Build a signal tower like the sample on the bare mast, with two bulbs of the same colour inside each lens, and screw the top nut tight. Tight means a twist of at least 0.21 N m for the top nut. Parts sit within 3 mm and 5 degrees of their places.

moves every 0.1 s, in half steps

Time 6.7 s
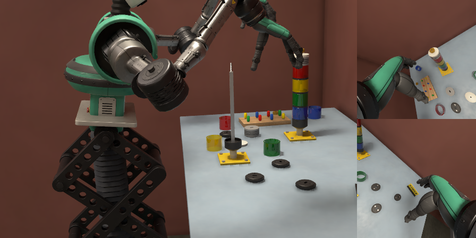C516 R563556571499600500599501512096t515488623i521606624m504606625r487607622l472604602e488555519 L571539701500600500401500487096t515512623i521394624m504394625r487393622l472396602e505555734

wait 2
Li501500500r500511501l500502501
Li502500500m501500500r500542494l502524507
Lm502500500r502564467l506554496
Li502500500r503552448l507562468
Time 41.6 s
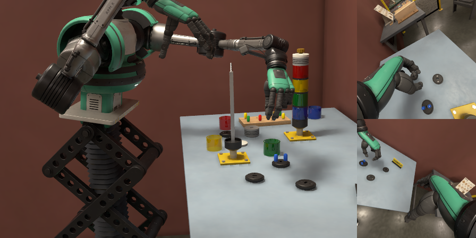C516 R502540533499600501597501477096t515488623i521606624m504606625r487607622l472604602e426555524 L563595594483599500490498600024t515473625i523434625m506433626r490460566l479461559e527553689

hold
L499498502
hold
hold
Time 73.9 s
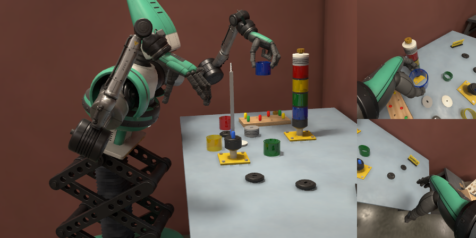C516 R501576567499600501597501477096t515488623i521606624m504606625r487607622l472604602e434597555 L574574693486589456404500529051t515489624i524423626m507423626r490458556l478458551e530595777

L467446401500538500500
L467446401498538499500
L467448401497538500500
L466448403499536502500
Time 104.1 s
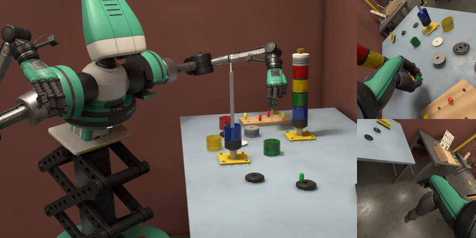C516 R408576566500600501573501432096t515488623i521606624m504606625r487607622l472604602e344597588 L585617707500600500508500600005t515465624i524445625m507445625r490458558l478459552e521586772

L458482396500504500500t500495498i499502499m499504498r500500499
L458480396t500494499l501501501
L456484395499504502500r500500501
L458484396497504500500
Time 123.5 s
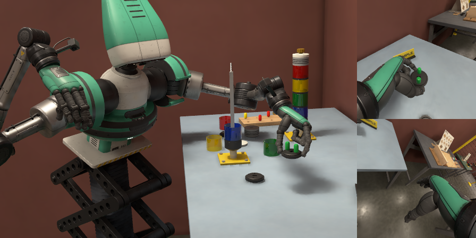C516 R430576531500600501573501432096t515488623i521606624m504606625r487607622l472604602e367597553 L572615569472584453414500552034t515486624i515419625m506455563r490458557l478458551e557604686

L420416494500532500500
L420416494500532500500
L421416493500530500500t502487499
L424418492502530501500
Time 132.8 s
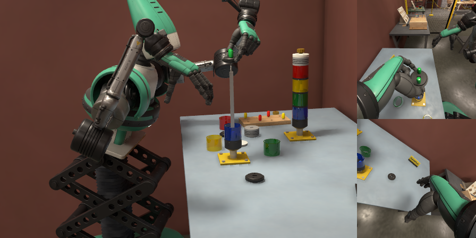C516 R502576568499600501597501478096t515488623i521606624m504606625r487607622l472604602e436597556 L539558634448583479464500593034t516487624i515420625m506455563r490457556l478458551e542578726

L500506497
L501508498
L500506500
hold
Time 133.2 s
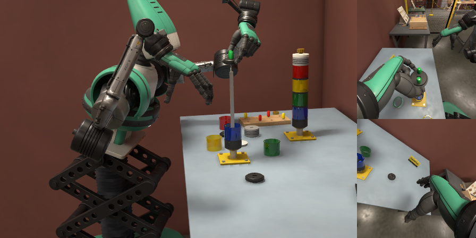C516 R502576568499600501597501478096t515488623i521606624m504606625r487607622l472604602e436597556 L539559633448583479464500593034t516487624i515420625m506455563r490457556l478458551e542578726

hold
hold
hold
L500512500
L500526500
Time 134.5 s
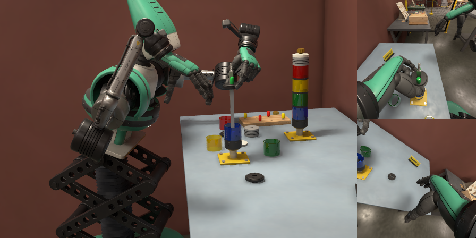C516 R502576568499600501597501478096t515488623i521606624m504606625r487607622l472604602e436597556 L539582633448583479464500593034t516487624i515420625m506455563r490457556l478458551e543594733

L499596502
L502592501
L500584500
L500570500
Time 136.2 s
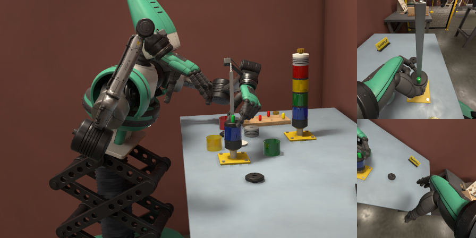C516 R502576568499600501597501478096t515488623i521606624m504606625r487607622l472604602e436597556 L540612633448583479464500593034t516487624i515420625m506455563r490457556l478458551e538610740

L499504502
L500500500
hold
hold
L500500500500498500500t499489499i501510499
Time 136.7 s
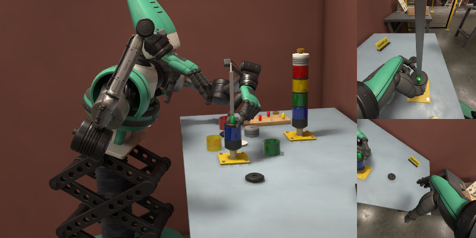C516 R502576568499600501597501478096t515488623i521606624m504606625r487607622l472604602e436597556 L540612633448583479464500593034t516487624i515420625m506455563r490457556l478458551e538610740

Lt500496500i501503500
Lt500501500i500499500
Lt500501500i500499500
Lt500502500i500498500
L502500501t500502500i500498500
L517500508t500506500i500495500m500500502r500501501l500501501
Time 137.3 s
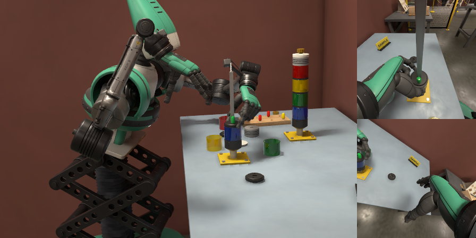C516 R502576568499600501597501478096t515488623i521606624m504606625r487607622l472604602e436597556 L540613633448583479463500593038t516490624i515417625m506455563r490457556l478458551e538610740

L536498516t500510500i500490500m500501506r500500503
L556494522t500511500i500489500m500502507r500502506l500501504
L567490526t499508500m500501507r500501503l501501504
L556488522m500500506r500503504l501501506
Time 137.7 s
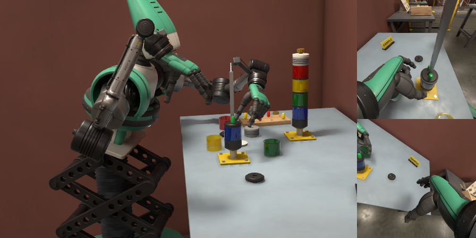C516 R502576568499600501597501478096t515488623i521606624m504606625r487607622l472604602e436597556 L550612637448583479463500593054t516501624i515406625m506457570r490458561l478460554e539609741

L536490516r500501505
L517496508l500501504
Lm500500501r500500502l500500502
Lr500500501
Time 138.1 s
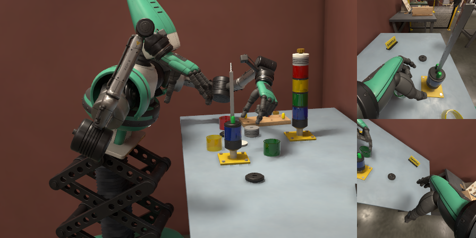C516 R502576568499600501597501478096t515488623i521606624m504606625r487607622l472604602e436597556 L555611639448583479463500593056t515502624i515405625m506457574r490460566l478461559e539608741

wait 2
Li500499500m500500501
Lt500502500i502496500m500499512
Lt500506500i505493500m499489532
L500498500t500508499i506491499m499460547
Lt500508499i507493499m500441538
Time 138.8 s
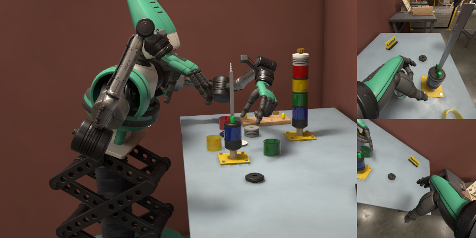C516 R502576568499600501597501478096t515488623i521606624m504606625r487607622l472604602e436597556 L555611639448583479463500593071t515508624i519398625m505446606r490460566l478461559e539608741

Lm501454519
Lm501474502
Lm501489499
hold
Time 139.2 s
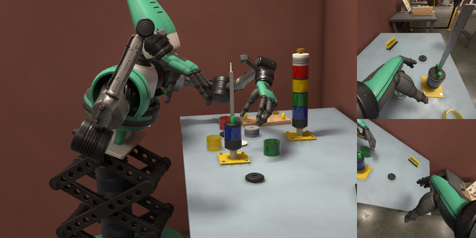C516 R502576568499600501597501478096t515488623i521606624m504606625r487607622l472604602e436597556 L555610639448583479463500593096t515512623i524394624m506398625r490460566l478461559e539608741

hold
hold
hold
L506504502500496497500t500490501i500505501m500506500
L516510505500490497500
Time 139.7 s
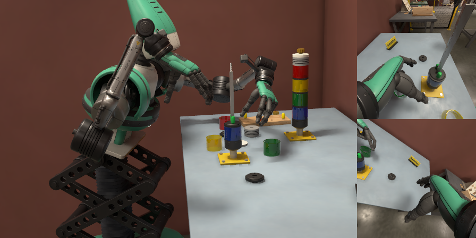C516 R502576568499600501597501478096t515488623i521606624m504606625r487607622l472604602e436597556 L555611639449583478462501593096t515511623i524395625m506395625r490460566l478461559e539608741

L530518511503480497500t500492501i500505501m500506501
L540524514504472495500i500503500m500502500
L549530516505468494500t500494501i500504501m500504501r500500499
L550530515503466493500t501500500i500502500m500502500r500500501
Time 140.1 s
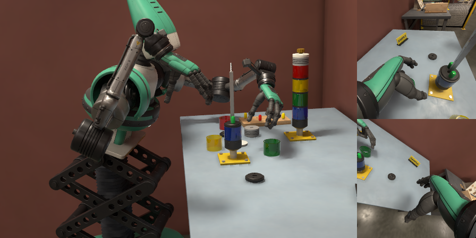C516 R502576568499600501597501478096t515488623i521606624m504606625r487607622l472604602e436597556 L563616641456585472447500585086t515502624i524401625m506401625r490460566l478461559e538609746

L550530515505466494500t500498500r500500501
L548530513505468494500t500503500i500502500m500501500r500500501e498498519
L541536510504474495500e497500516
L531540507504482495500i500501500
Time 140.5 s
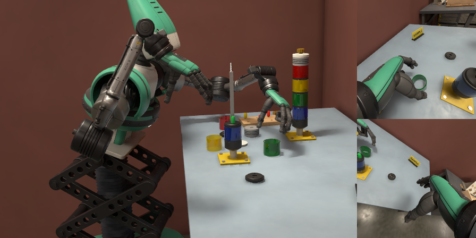C516 R502576568499600501597501478096t515488623i521606624m504606625r487607622l472604602e436597556 L573622644466588466430500571084t515502625i524403626m506403625r490460566l478461559e537609750

L516534505503490497500
L506524502501494498500
L500510500
L500504500
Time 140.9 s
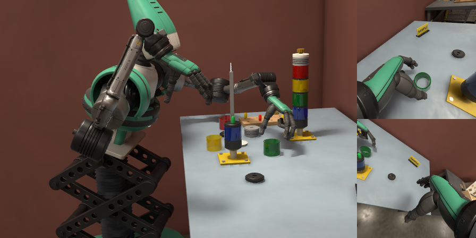C516 R502576568499600501597501478096t515488623i521606624m504606625r487607622l472604602e436597556 L576628644469588465426500567084t515503625i524404626m506403626r490460566l478461559e537611751

hold
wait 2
L492508494t500496500i500504500m500505500
L486520489
L488528490i500504500
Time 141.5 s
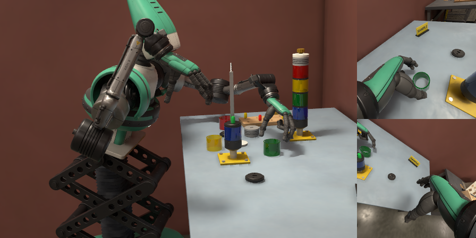C516 R502576568499600501597501478096t515488623i521606624m504606625r487607622l472604602e436597556 L575630643469588465426500567078t515500625i524407626m506407626r490460566l478461559e536612750

L494530495t500497500i500504500m500505500
L498526499t500497500i500504500m500505500
L497522500t500497500i500504500m500505500
L500512500t500497500i500504500m500505500
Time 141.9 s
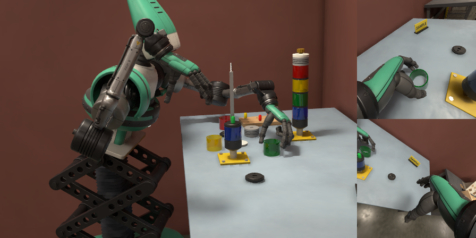C516 R502576568499600501597501478096t515488623i521606624m504606625r487607622l472604602e436597556 L574635642468588465426500567070t515497625i524411626m506412626r490460566l478461559e535614750

Lt500497500i500504500m500505500
L500498500t500497500i500504500m500505500
Lt500497500i500504500m500505500
Lt500497500i500505500m500505500
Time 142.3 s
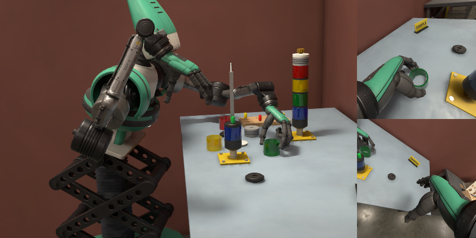C516 R502576568499600501597501478096t515488623i521606624m504606625r487607622l472604602e436597556 L574636642469588465426500567061t515493625i524416626m506418626r490460566l478461559e535615750

Lt500497500i500505500m500505500
Lt500496500i500505500m500506500
Li500505500m500506500
Lt500501500i500505500m500500499
Li500505500
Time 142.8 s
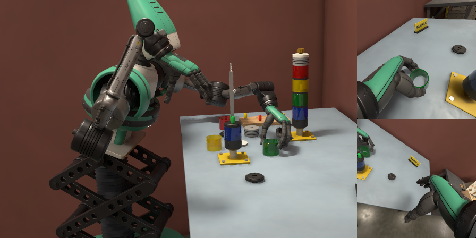C516 R502576568499600501597501478096t515488623i521606624m504606625r487607622l472604602e436597556 L574636642469588465426500567054t515493625i524423626m506423625r490460566l478461559e535615750

Lt500497500i500501500m500503499
L500492500t501489499i500502499m500506499r500500498l501500499
L500482500t501483499i499505499m500508499r500500497l501500497
L499454502i499506499m500507499
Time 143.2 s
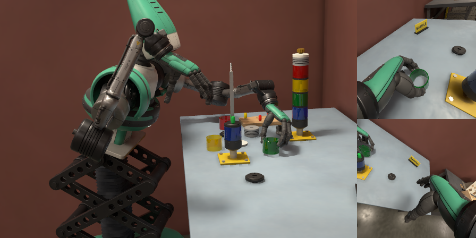C516 R502576568499600501597501478096t515488623i521606624m504606625r487607622l472604602e436597556 L574633642469588465426500567051t515490624i524423625m506424625r490460564l479460557e535614750

L496418502t500484499i499508499m500509498r500500497
L489390504m500510498r500500497l500500498
L481382508l500500498e518448497
L476384511m500509498r500500497l500500498e517446498
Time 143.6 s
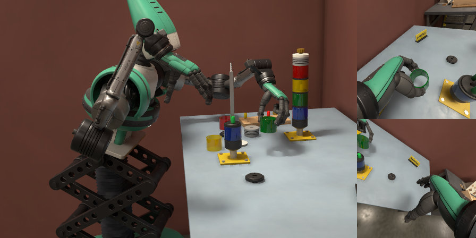C516 R502576568499600501597501478096t515488623i521606624m504606625r487607622l472604602e436597556 L571612643469588465426500567051t515491625i524424625m506425625r490460561l479460555e538607749

L473384514r500500497l500499498e515446497
L472386513e513448493
L470384512r500499497l500499498e513444490
L470384512
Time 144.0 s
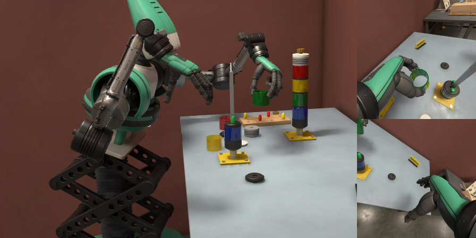C516 R502576568499600501597501478096t515488623i521606624m504606625r487607622l472604602e436597556 L565589646469588465426500567051t515491625i524424625m506425625r490460558l479459553e541596748

L470384512
L470386512r499499499l500499499
L472386513
L467388509
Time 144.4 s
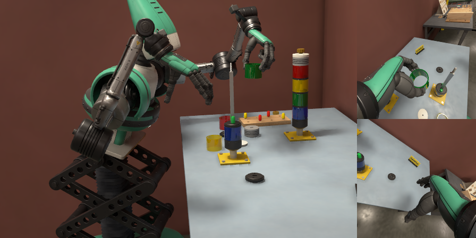C516 R502576568499600501597501478096t515488623i521606624m504606625r487607622l472604602e436597556 L559566649469588465426500567051t515491625i524424625m506425625r490459557l478458552e543583744

L460392501r500498499l500500499
L453410485e494434469
L448438466
L453466462
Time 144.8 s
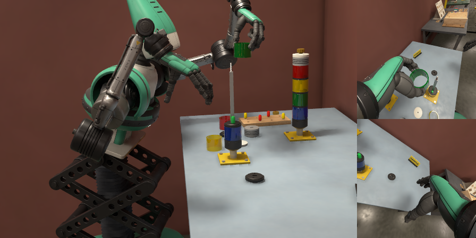C516 R502576568499600501597501478096t515488623i521606624m504606625r487607622l472604602e436597556 L550550645469588465426500567051t515491625i524424625m506425625r490457556l478458551e542570738

L468488469
L484496482
hold
hold
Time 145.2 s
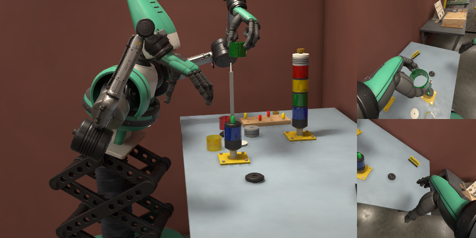C516 R502576568499600501597501478096t515488623i521606624m504606625r487607622l472604602e436597556 L546549641469588465426500567051t515491625i524424625m506425625r490457556l478458551e541568735

hold
L499500502
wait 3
L490500487501500498500
L480504474503500497500
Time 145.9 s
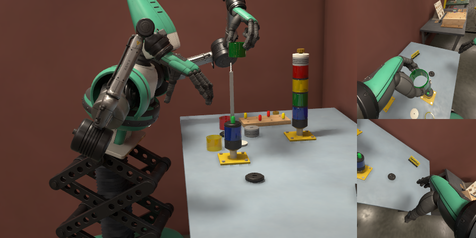C516 R502576568499600501597501478096t515488623i521606624m504606625r487607622l472604602e436597556 L545549640469589466426500567051t515491625i524424625m506425625r490457556l478458551e541568734

L464518458505500494500
L461536453506500492500
L471566466505500494500
L489590486
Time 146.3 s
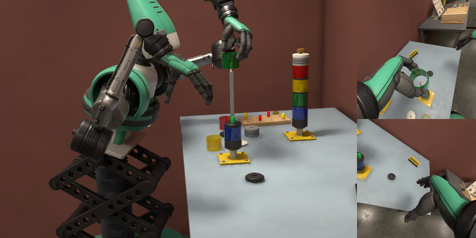C516 R502576568499600501597501478096t515488623i521606624m504606625r487607622l472604602e436597556 L539559632473591469426501567051t515491625i524424625m506425625r490457556l478458551e541569730

L500604500e512562530
L500604503e508558535
L499602502
L497596500
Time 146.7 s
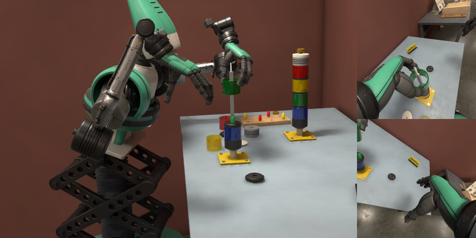C516 R502576568499600501597501478096t515488623i521606624m504606625r487607622l472604602e436597556 L540580633473591469426501567051t515491625i524424625m506425625r490457556l478458551e543582736

L500584500
L500568500
L500546500
L499528502t501484499m500510497
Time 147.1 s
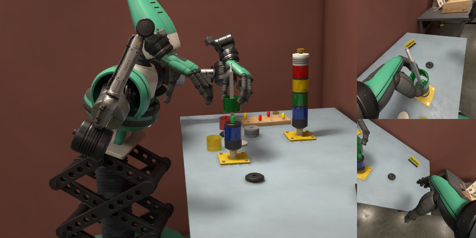C516 R502576568499600501597501478096t515488623i521606624m504606625r487607622l472604602e436597556 L540593632473591469426501567051t515491625i524424625m506425625r490457556l478458551e543590739

L499512502
L500504500
hold
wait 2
L502512501502500501500
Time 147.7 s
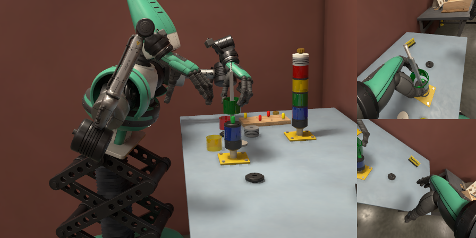C516 R502576568499600501597501478096t515488623i521606624m504606625r487607622l472604602e436597556 L540594633473591469426501567051t515491625i524424625m506426625r490457556l478458551e543591740

L503526500
L503540500
L500544500
L499536502
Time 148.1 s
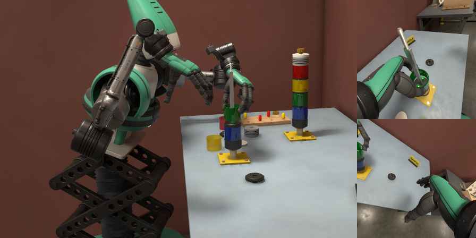C516 R502576568499600501597501478096t515488623i521606624m504606625r487607622l472604602e436597556 L540601632472591470426500567051t515491625i524424625m506426625r490457556l478458551e542595741

L499522502
hold
L500502500
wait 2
Lt500488499i500505499m499507498
L500500500500498500500t500496500i500502500m500502500
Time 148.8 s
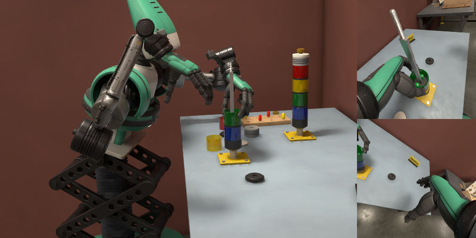C516 R502576568499600501597501478096t515488623i521606624m504606625r487607622l472604602e436597556 L540604633472591469426500567051t515491625i524425625m506426625r490457556l478458551e542597742

L500500500500500500500t500501500i500499500m500499500
Lt500501500i500498500
Lt500501500i500498500m500498500
L500500503500498500500t500502500i500497500m500497500
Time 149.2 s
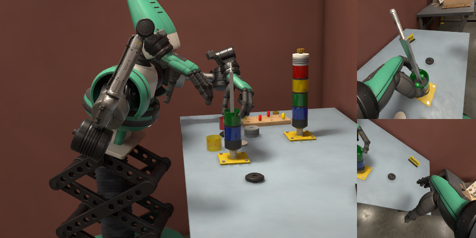C516 R502576568499600501597501478096t515488623i521606624m504606625r487607622l472604602e436597556 L540604633472591469426500567055t515493625i524423625m506424625r490457556l478458551e542597742

L510500513500500500500t500505500i500493500m500492500r500501501l500501501
L524498527t500509500i500486500m500485500r500501502
L542494547t500511500i500485500m500484500r500502506l500501504e494498546
L554492567t500506500r500501504
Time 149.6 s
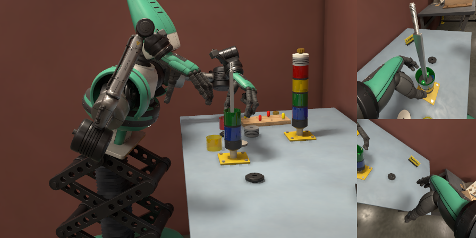C516 R502576568499600501597501478096t515488623i521606624m504606625r487607622l472604602e436597556 L545604638472591470426500567077t515502625i524410626m506410625r490458558l478459552e541597747

L552498586503496497500t500501500r500501507l501501506
L540512597505492497500t500497500m500498500
L528522602508488493500r500501504l501501504
L524526604509488495500
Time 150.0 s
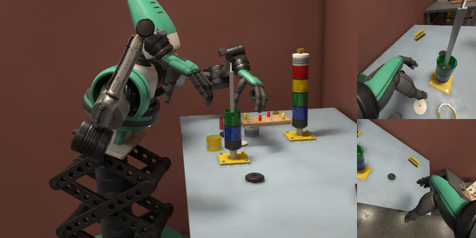C516 R502576568499600501597501478096t515488623i521606624m504606625r487607622l472604602e436598556 L554606656476593471423500563082t516502625i524405625m506405625r490460565l478461558e536598763

L521528604509486495500r500500501e454496589
L521528604509486495500e448490587
L521528602511488493500
L521530602511488493500
